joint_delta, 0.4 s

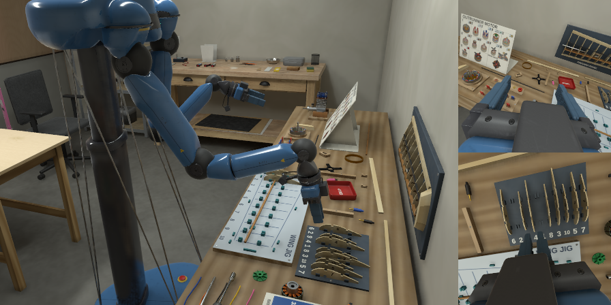R joints 7 25 83 -2 -93 8, 630 -291 106, 25 -7 -97, -27 -96 0, 14. L joints 33 -15 144 34 -66 -28, 467 330 310, 94 0 -34, 0 -100 0, 94. Torso joints 732. Base. Camera 424 -1284 752, -6 92 -40, 100 6 -2

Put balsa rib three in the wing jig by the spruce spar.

R574561370517571430500 L501500500501500500500 B500500500
